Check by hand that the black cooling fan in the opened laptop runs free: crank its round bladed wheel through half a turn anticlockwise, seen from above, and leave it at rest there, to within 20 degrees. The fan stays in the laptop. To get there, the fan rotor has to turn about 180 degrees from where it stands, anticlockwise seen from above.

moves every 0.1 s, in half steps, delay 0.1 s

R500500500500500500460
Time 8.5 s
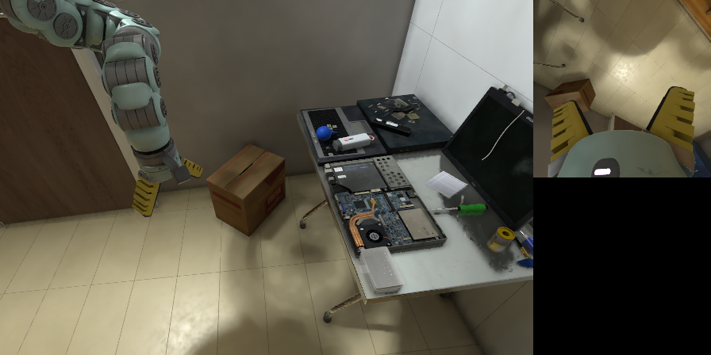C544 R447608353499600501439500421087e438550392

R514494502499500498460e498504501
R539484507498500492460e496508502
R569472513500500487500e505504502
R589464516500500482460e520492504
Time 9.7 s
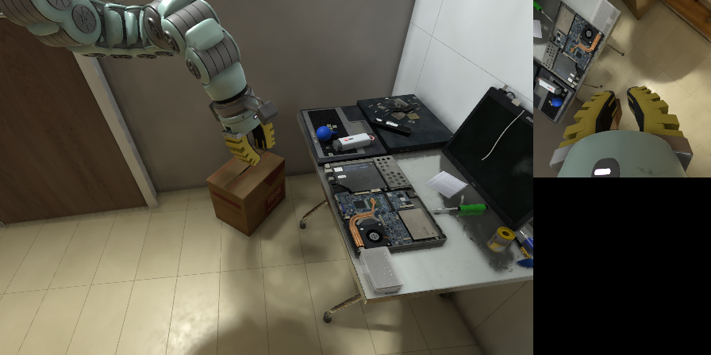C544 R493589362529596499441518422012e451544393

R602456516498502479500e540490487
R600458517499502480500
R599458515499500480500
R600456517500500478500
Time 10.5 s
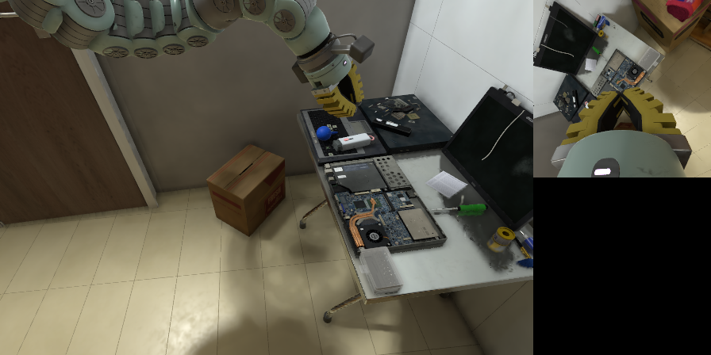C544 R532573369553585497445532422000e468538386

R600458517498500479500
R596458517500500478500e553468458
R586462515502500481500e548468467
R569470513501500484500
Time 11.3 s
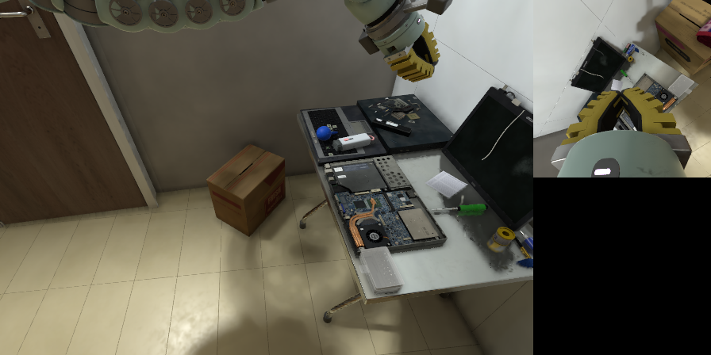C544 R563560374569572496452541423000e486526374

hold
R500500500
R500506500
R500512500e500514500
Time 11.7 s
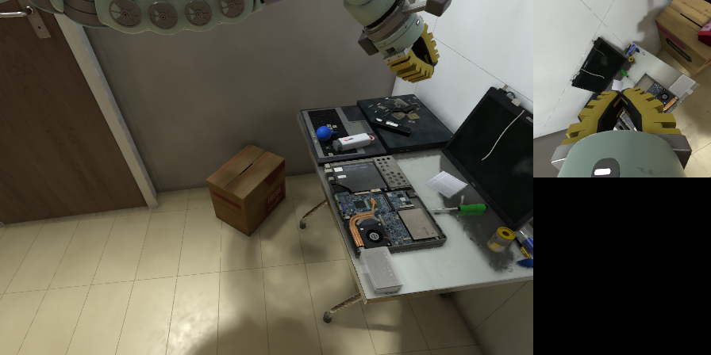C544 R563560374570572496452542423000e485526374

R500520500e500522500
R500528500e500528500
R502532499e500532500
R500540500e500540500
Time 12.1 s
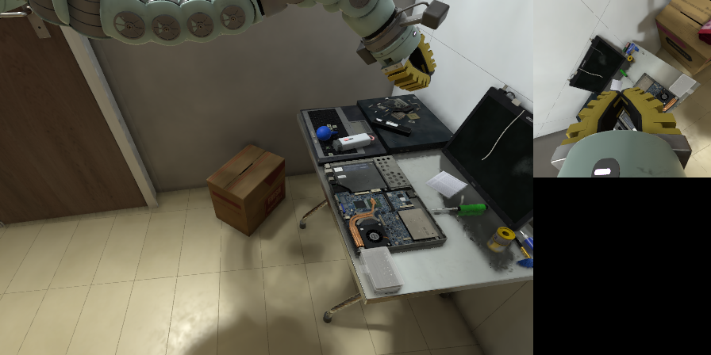C544 R563565374570572496452542423000e485530374

R498546501e500546500
R500552500e500548500
R502552499e500548500
R500548500e500546500
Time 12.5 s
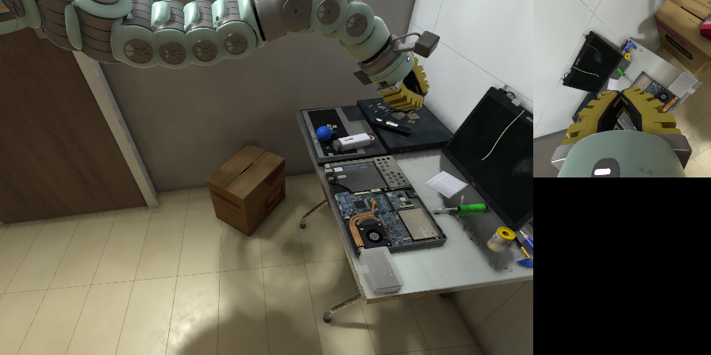C544 R563575374570572496452542423000e485539374

R498542501e498544501
R500540500e500542500
R500544500e500544500
R500544500e500542500
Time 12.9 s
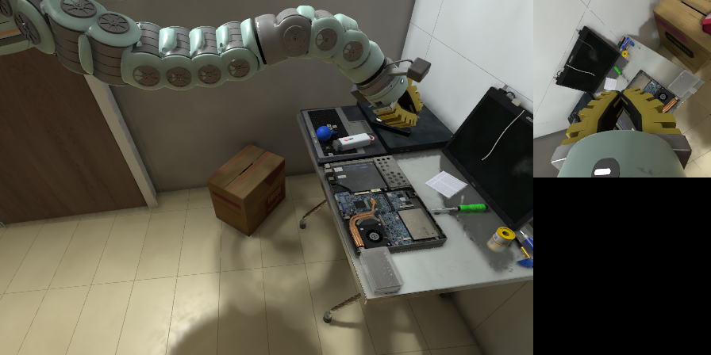C544 R563585374570572496452542423000e485549374

R500540500e500540500
R501540502e500542500
R501544502e500546500
R500548500e500548500
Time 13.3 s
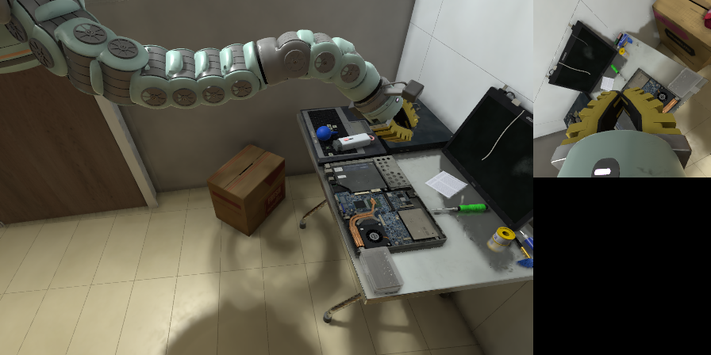C544 R563593374570572496452542423000e485557374

R499548498e500548500
R500542500e500542500
R500542500e500542500
R500542500e500542500
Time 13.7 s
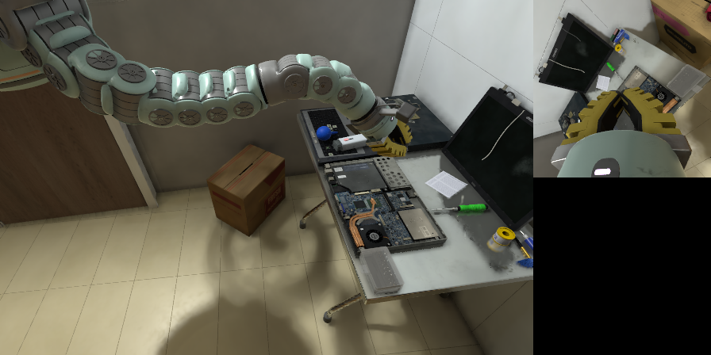C544 R563603374570572496452542423000e485567374

R500540500e500540500
R500538500e500540500
R500542500e500544500
R500546500e500546500
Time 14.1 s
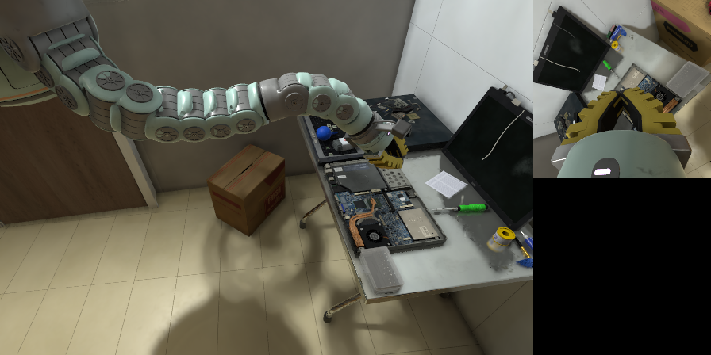C544 R563611374570572496452542423000e485575374

R500546500e500546500
R500546500e500546500
R500544500e500544500
R500542500e500542500
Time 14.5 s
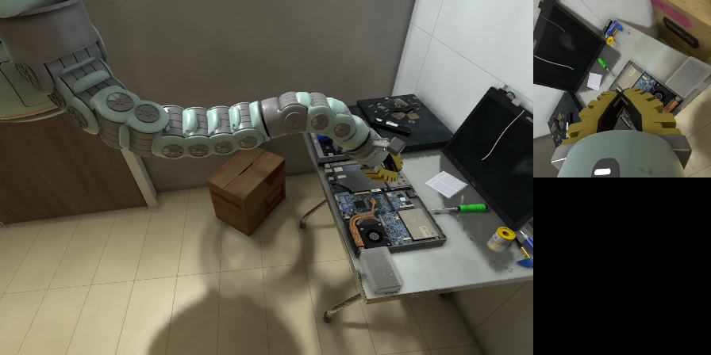C544 R563620374570572496452542423000e485585374

R500542500e500542500
R500542500e500542500
R500544500e500542500
R500540500e500540500
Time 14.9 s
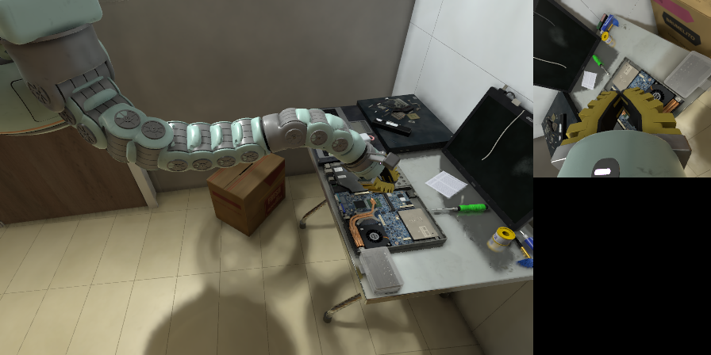C544 R563630374570572496452542423000e485594374

R500540500e500540500
R500540500e500540500
R500542500e500542500
R500542500e500542500
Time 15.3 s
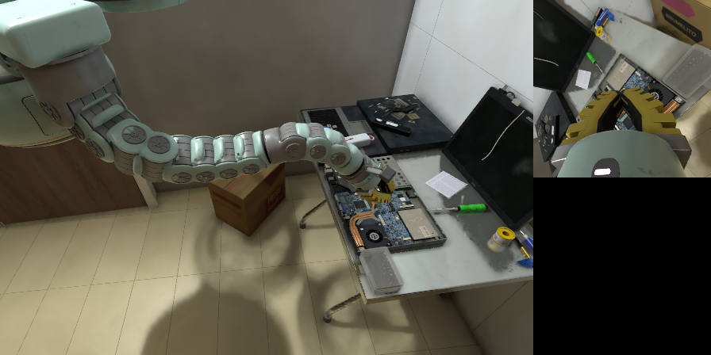C544 R563638374570572496452542423000e485602374

R500540500e500542500
R500542500e500542500
R500540500e500542500
R500542500e500542500
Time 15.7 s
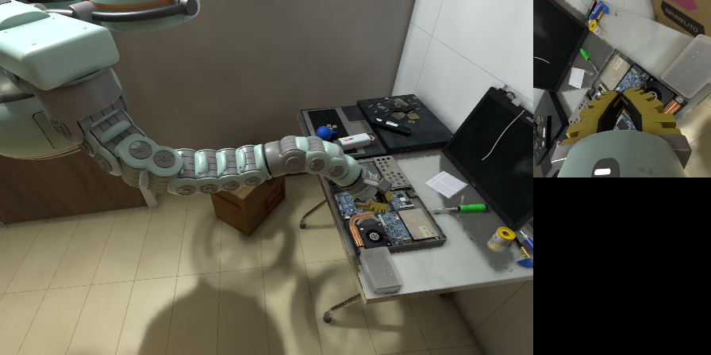C544 R563646374570572496452542423000e485611374

R500542500e500542500
R500538500e500540500
R500530500e500538500
R500522500e500530500
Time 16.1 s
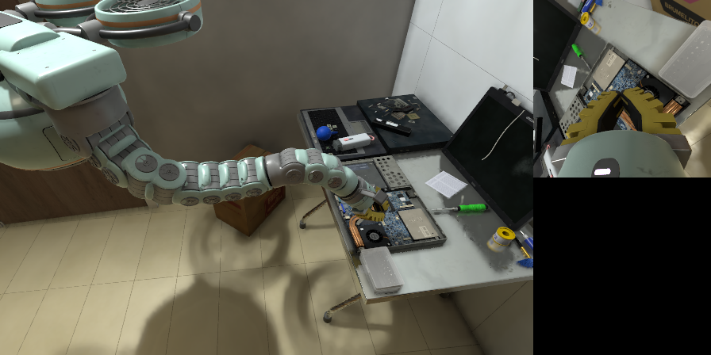C544 R563654374570572496452542423000e485619374

R500516500e500518500
R502510499e500508500
hold
hold
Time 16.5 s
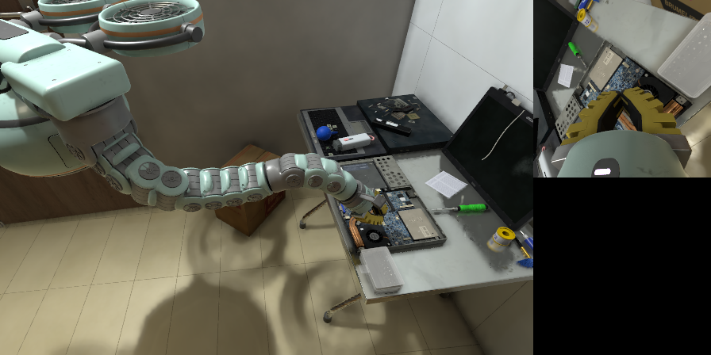C544 R563658374570572496452542423000e485623374

hold
hold
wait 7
R502516504
R506532508
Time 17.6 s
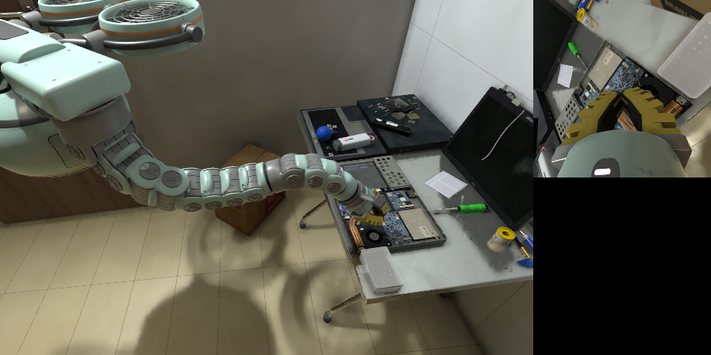C544 R563658374570572496452542423000e485624374

R504542509
R500544504
R500536500
R498528501
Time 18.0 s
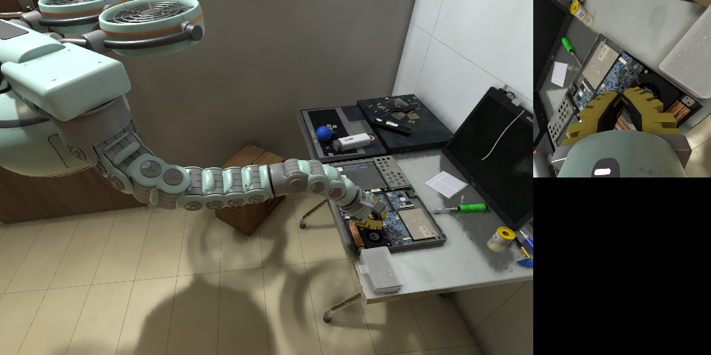C544 R564665375570571496452542423000e486626374

R500518500
R500514500
R496506497
R490502494
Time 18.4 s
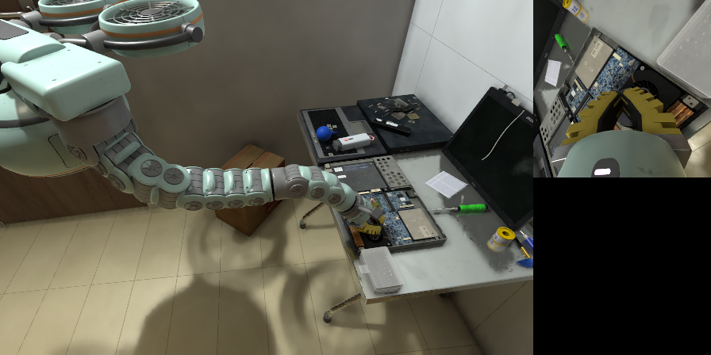C544 R564670375570572496452542423000e486627374

R488500488
R490502485
R494500483
R497500481
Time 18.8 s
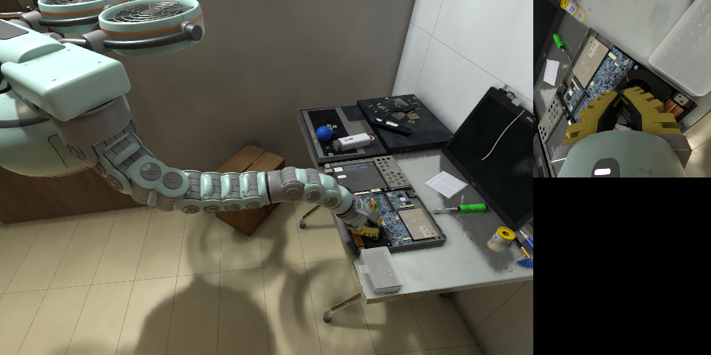C544 R562670374570572496452542423000e484630373

R500502482
R505502482
R510502484
R513502487
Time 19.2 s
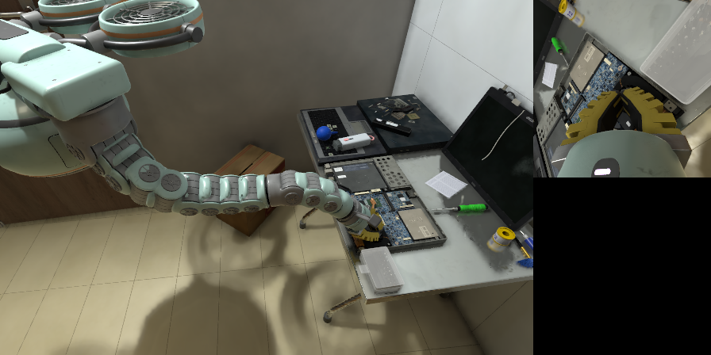C544 R561670370570572496452542423000e484630371

R516500492
R516500496
R515498499
R514498502
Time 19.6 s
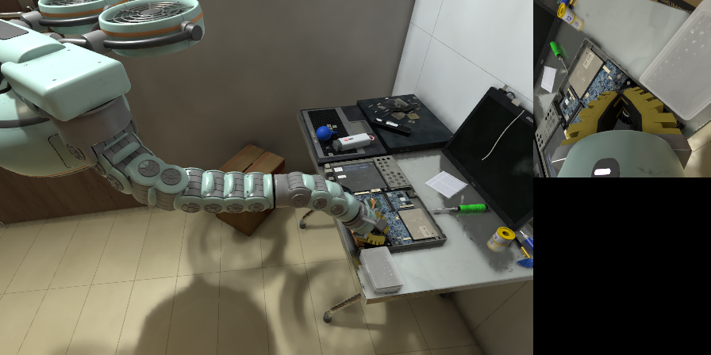C544 R565670368570572496452542423000e488625368

R508500503
R505496502
R501500502
hold
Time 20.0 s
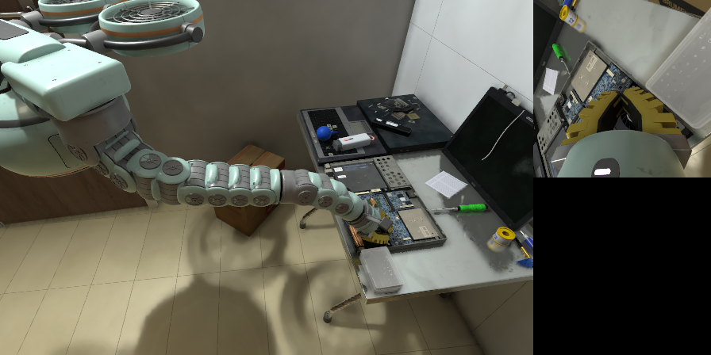C544 R567669368570572496452542423000e490621368

hold
hold
R500494500500500500540
R500484500500500500540
R497470499500500500540e493490495
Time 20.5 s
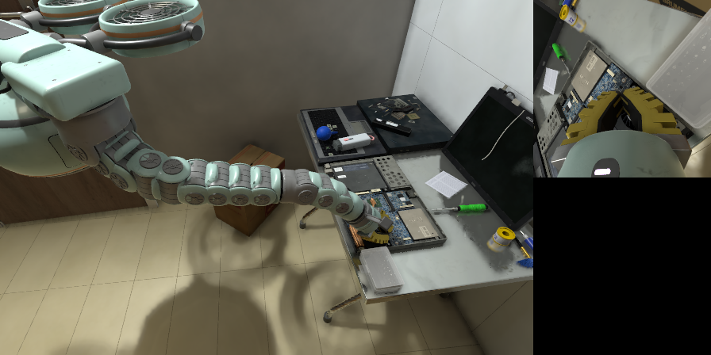C544 R567669368570572496452542423000e491620368

R494460501500500500540
R485450501500500500540
R474442502500500500540
R463436503500500500540
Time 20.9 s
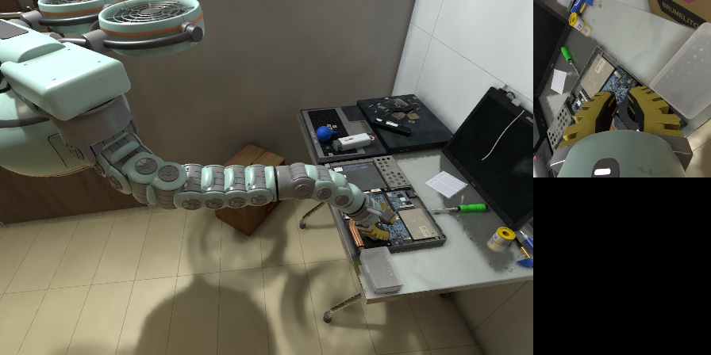C544 R565661368570572496452542423021e488620367

R459436503500500500540
R461438502500500500540
R465442502500500500540
R472454503
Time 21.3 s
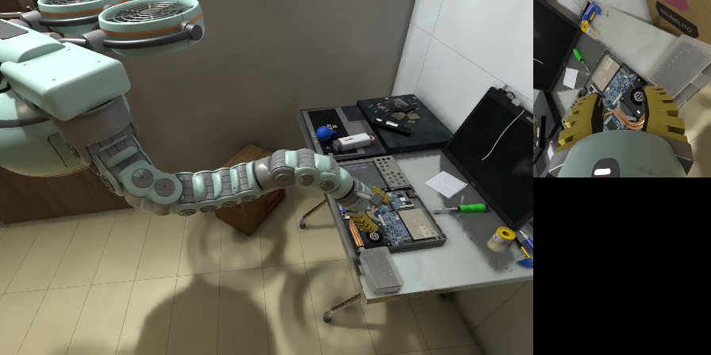C544 R557648369570571496453543423056e481621372

R479468504e495494522
R488482504e499500516
hold
hold
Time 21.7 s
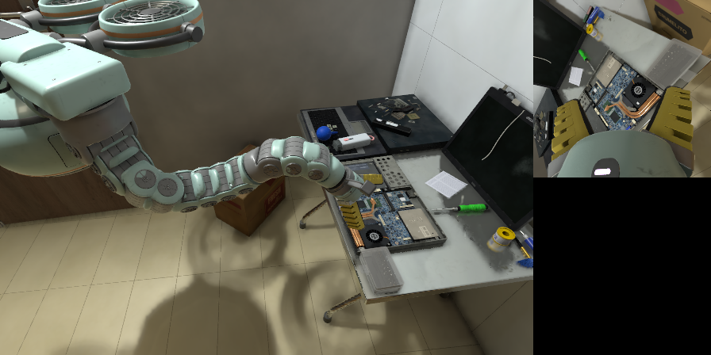C544 R553641369570571496452543423086e479620377

hold
R500500500
hold
hold
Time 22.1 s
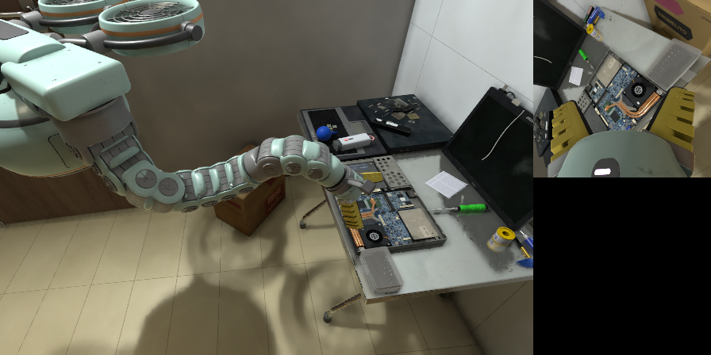C544 R553640369570571496453542423087e479620377

hold
hold
hold
hold
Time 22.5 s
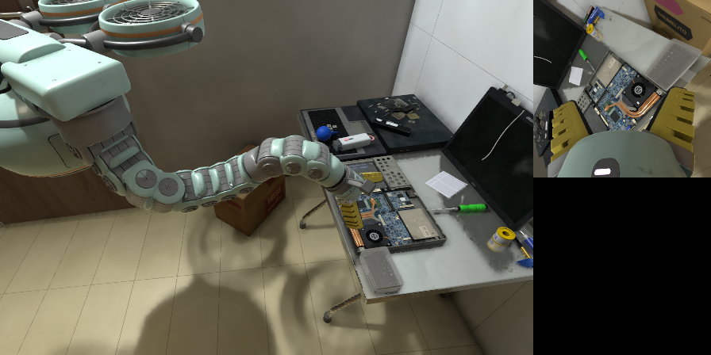C544 R553640369570571496453542423087e479620377

hold
hold
hold
hold
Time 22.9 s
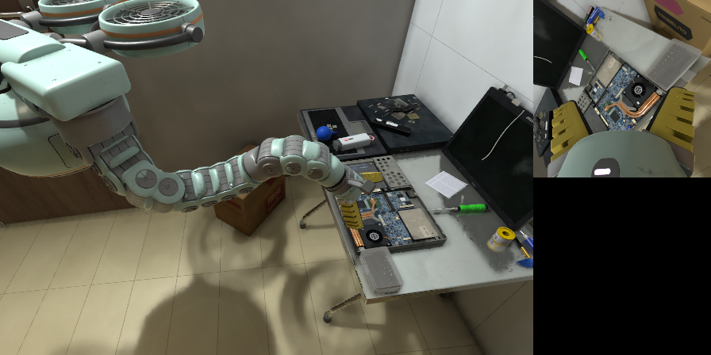C544 R553640369570571496453542423087e479620377

done
